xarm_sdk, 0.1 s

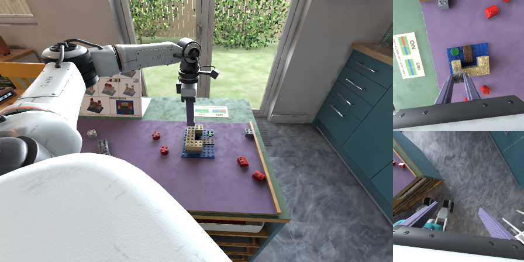R 361 -269 347, 0 0 -100, 0 -100 0, 128. L 472 480 94, 0 0 -100, -70 -72 0, 30. Base. Head 48 41. Camera 127 63 504, 51 56 -66, 74 -67 0
right.set_servo_cartesian([360.6, -269.5, 347.3, -179.9, 0.0, 0.0])
right.set_gripper_position(850)
left.set_servo_cartesian([471.7, 479.7, 94.2, -180.0, -0.2, -44.3])
left.set_gripper_position(202)
base.move(0.0, 0.0, 0.0)
head.move(48.0, 41.0)

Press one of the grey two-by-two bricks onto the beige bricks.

right.set_servo_cartesian([360.5, -269.7, 347.1, -179.9, 0.0, 0.0])
left.set_servo_cartesian([471.4, 480.5, 90.2, -179.9, -0.3, -44.4])
left.set_gripper_position(10)
head.move(47.9, 41.0)
